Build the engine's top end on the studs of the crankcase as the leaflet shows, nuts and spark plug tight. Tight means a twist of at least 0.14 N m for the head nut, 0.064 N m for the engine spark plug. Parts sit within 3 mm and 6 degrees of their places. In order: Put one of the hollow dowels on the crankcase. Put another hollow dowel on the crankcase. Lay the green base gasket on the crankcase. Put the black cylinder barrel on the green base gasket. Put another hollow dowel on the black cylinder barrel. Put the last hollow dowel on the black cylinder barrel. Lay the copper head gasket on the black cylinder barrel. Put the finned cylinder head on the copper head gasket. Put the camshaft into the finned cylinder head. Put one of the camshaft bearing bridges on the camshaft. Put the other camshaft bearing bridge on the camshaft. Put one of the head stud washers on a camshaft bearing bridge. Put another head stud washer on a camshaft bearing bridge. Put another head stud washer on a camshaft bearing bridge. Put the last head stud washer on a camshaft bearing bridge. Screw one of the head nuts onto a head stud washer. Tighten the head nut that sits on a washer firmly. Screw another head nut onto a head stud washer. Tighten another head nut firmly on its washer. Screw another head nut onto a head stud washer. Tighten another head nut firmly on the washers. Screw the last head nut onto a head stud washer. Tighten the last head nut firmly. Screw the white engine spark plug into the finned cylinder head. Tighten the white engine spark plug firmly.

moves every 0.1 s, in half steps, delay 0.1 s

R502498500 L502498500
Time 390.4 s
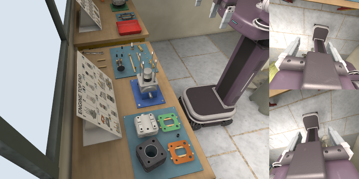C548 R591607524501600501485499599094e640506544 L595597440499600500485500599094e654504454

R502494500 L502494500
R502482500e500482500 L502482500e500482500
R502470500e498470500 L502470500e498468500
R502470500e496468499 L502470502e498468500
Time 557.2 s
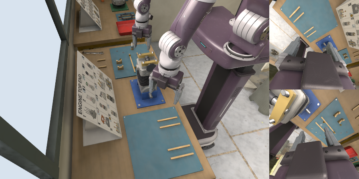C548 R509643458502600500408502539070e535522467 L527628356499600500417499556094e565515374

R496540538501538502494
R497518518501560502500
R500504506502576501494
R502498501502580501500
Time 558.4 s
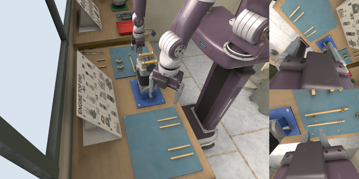C548 R505670477502600500476501597034e518544478 L527628356499600500417499556094e565515374

R500566506499502502496
R502544501499500502500
R502522501
R502506501
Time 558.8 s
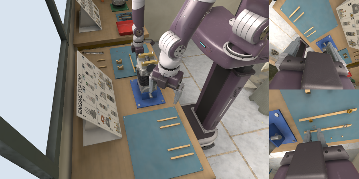C548 R505684479502600500479500598024e514558479 L527628356499600500417499556094e565515374

hold
hold
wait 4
R502498499
hold
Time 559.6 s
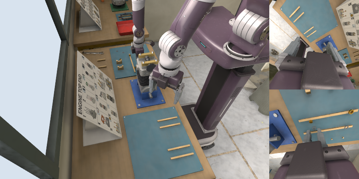C548 R505685479501600500478500598024e514559479 L527628356499600500417499556094e565515374

hold
hold
R500506500 Le505506504
R500516500
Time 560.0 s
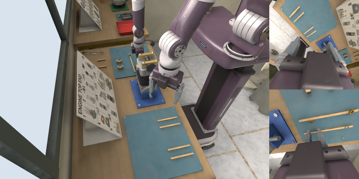C548 R505685478501600500478500598024e514559479 L527628356499600500417499556094e565515374

R502526501
R502534501
R502538501
R502534501
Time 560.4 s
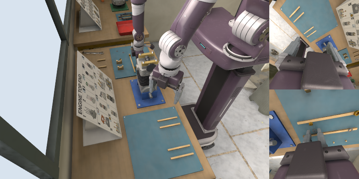C548 R505692478501600500478500598024e513564479 L527628356499600500417499556094e566516374

R502522501
R502510501
hold
hold
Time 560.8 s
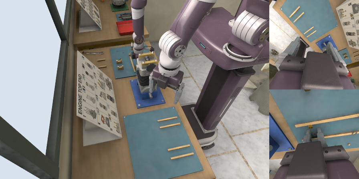C548 R505696478501600500478500598024e513570479 L527628356499600500417499556094e566516374

R502502501500500500497
R502502501500500500496
R502502501500500500497
hold
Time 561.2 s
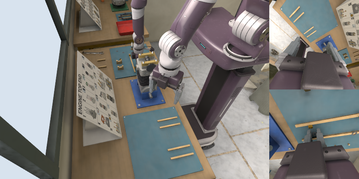C548 R505696478501600500478500598018e513570479 L527628356499600500417499556094e566516374

R502502501500500500497
hold
R502502501500500500497
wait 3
R501490502
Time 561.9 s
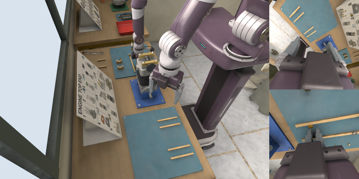C548 R505696478501600500478500598015e513570479 L527628356499600500417499556094e566516374

R502474501
R502450499500498500500
R504428495
R503412482500494500500
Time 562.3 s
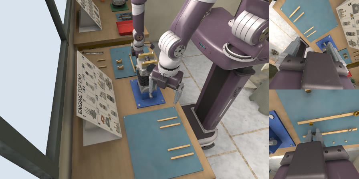C548 R505689478501600500477500597015e514564479 L527628356499600500417499556094e566516374

R501406467500488500500
R501406451501482498500
R500410440501482498500
R501412434
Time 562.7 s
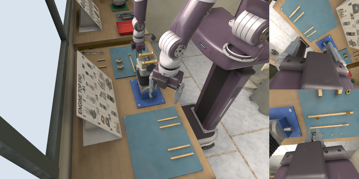C548 R505669470500600501468500595015e519546474 L527628356499600500417499556094e566516374

R502412430
R502412430499502498500
R502414432499506498500
R502414432498506499500
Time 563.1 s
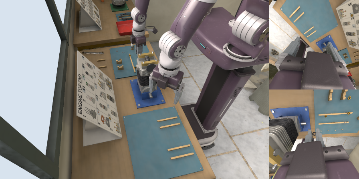C548 R505650456501600501467499594015e530531465 L527628356499600500417499556094e566516374

R501412430500506500500
R500412432501506498500
R500414432499506498500
R503430437498506499500
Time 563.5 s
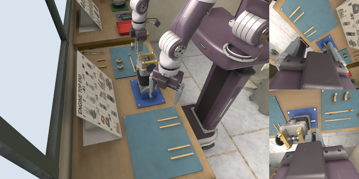C548 R505632441500600502472499596015e541520461 L527628356499600500417499556094e566516374

R502452447498504499500
R500486461498504499500
R501512475498506499500
R501524490500506500500
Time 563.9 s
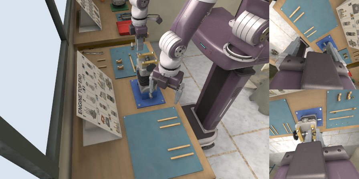C548 R505625431500600501475499597015e545517457 L527628356499600500417499556094e566516374

R502524499500504500500
R504514501
hold
hold
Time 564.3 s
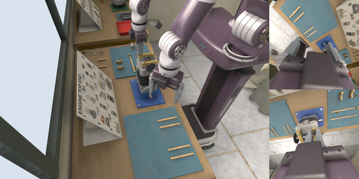C548 R505629430500600501478499598015e543520455 L527628356499600500417499556094e566516374

R501498502
hold
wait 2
R501500502
R501502502
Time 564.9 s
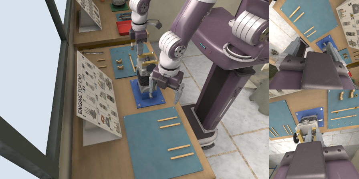C548 R505629430500600501478499597015e543520455 L527628356499600500417499556094e566516374

R502504501
R502506501
R501508502
R501510502
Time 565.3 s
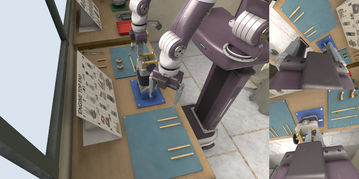C548 R505630430501600501478499597015e543521455 L527628356499600500417499556094e566516374

R501508502498502499500
R502506501
R502504501500500500500
R501502502
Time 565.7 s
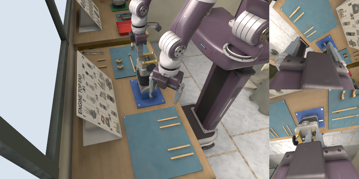C548 R505633430501600501479500598015e542522454 L527628356499600500417499556094e566516374

hold
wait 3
R502500501500500500507
hold
R501498502
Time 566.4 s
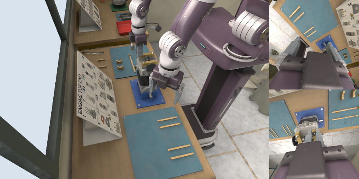C548 R505633430501600501478499598022e541522454 L527628356499600500417499556094e566516374

hold
hold
R501488502
R501476502
R503456503
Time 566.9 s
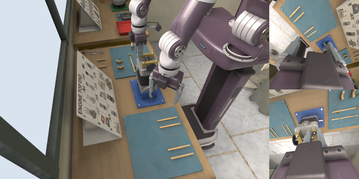C548 R504631430501600501478499598022e542522454 L527628356499600500417499556094e566516374

R503442505500502500500
R502448517500510500500
R502468532500520500500
R499498548500528500500
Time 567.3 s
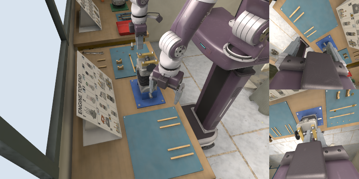C548 R505621432500600501484499599022e546516458 L527628356499600500417499556094e566516374

R500526560500534500500
R500546568500536500500
R501554573500536500500
R502558577502536501500
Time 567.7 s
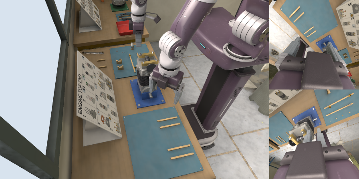C548 R504628445501600500509500600022e544516463 L527628356499600500417499556094e566516374

R502560577502536501500
R502562577500536500500
R500560575499536502500
R500560575501536502500
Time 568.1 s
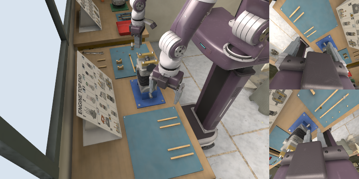C548 R504641461502600500535500594022e536521469 L527628356499600500417499556094e566516374

R502560577502536501500
R500560577502536501500
R500560575501536502500
R502560575501536502500
